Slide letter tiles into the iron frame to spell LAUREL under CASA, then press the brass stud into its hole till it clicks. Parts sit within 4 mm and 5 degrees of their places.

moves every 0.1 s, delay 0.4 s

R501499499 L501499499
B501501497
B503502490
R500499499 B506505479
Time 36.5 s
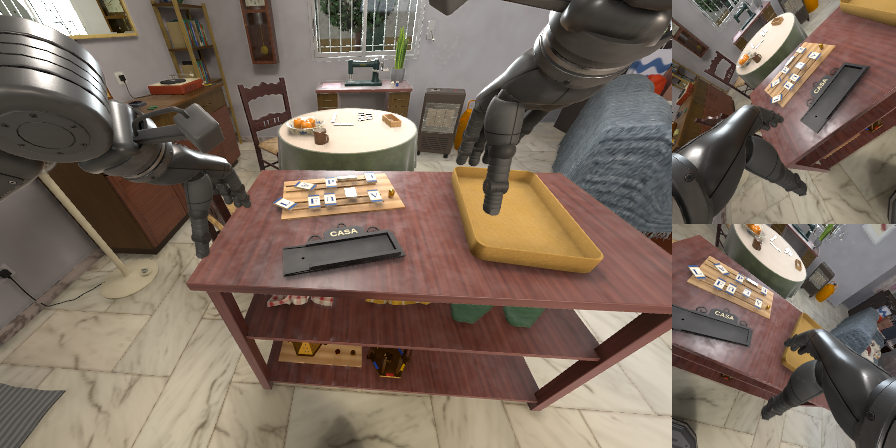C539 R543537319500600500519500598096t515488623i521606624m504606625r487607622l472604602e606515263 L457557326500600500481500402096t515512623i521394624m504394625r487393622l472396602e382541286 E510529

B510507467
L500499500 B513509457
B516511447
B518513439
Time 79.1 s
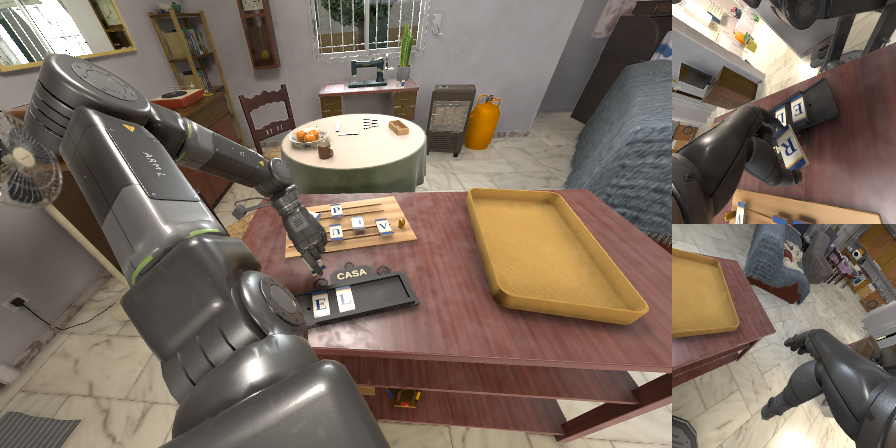C540 R606538258500600500588500547096t515488623i521606624m504606625r487607622l472604602e602524176 L476616355518598508456500590048t514496625i515411625m506455563r490458556l478459551e425516332 E562538

L495519484499507500500
L498516493
L500509498
hold
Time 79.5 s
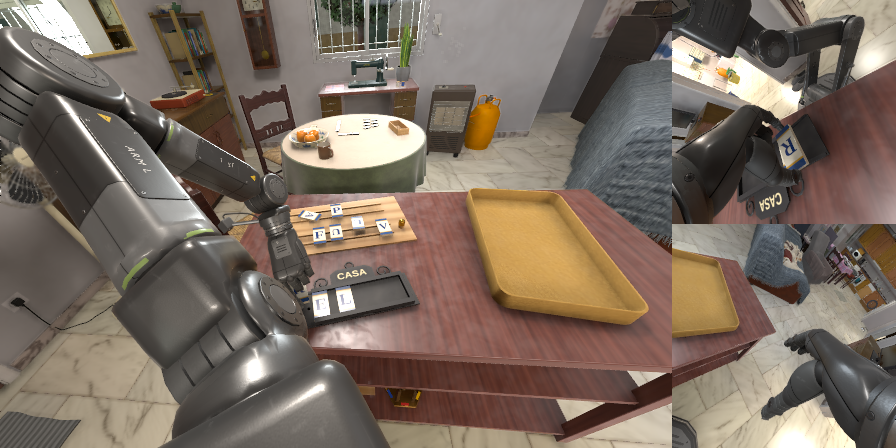C540 R606538258500600500588500547096t515488623i521606624m504606625r487607622l472604602e602524177 L470618336519598504481500598048t514496625i515411625m506455563r490458556l478459551e423511326 E562538

hold
hold
hold
hold
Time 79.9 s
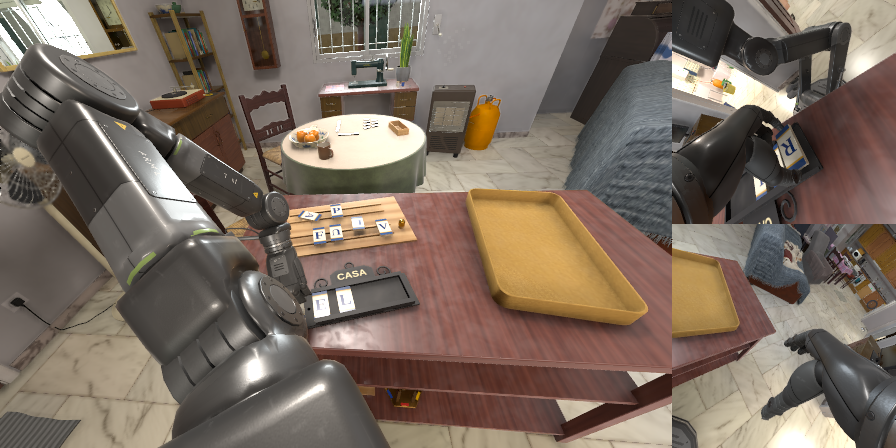C540 R606538258500600499588500547096t515488623i521606624m504606625r487607622l472604602e602524176 L468625331519598502488501599048t514496625i515411625m506455563r490458556l478459551e424515329 E562538

L501499500
L502500501
hold
hold
hold
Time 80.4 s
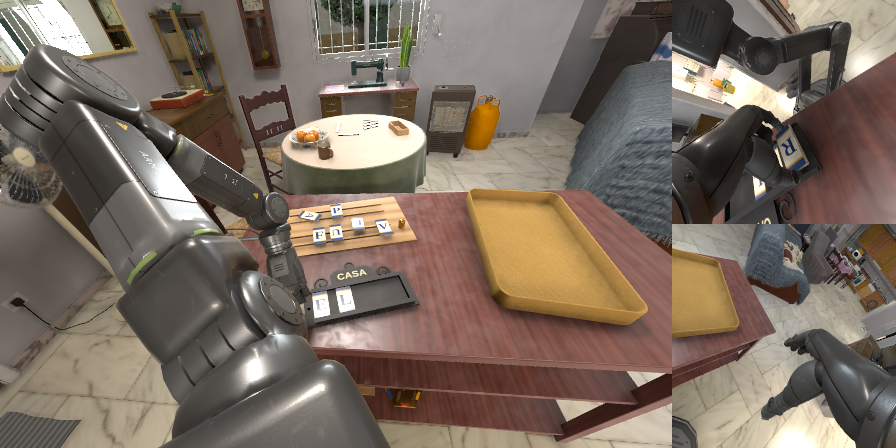C540 R606538258500600500588500547096t515488623i521606624m504606625r487607622l472604602e602524176 L468625331519598502487501599048t514496625i515411625m506455563r490458556l478459551e424515329 E562538

L501503499
L502507500
L502508500
hold
L501501499
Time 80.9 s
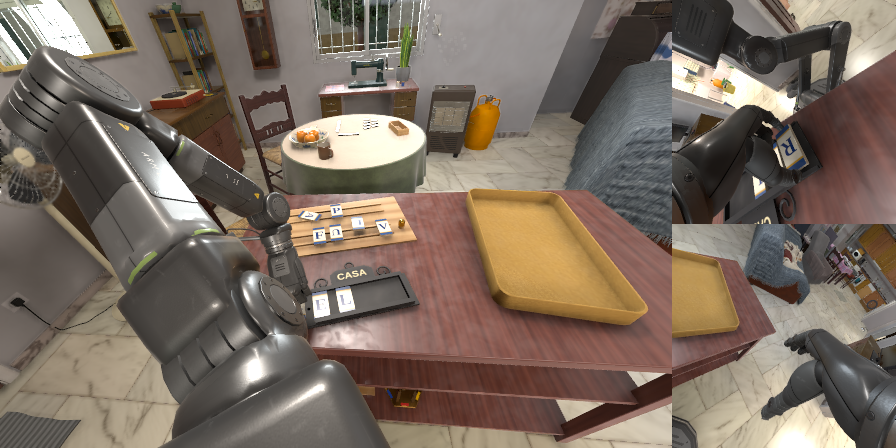C540 R606538258500600500588500547096t515488623i521606624m504606625r487607622l472604602e602524176 L468625332519598502487501599048t514496625i515411625m506455563r490458556l478459551e424515330 E562538

L501500499500500500500
hold
hold
hold
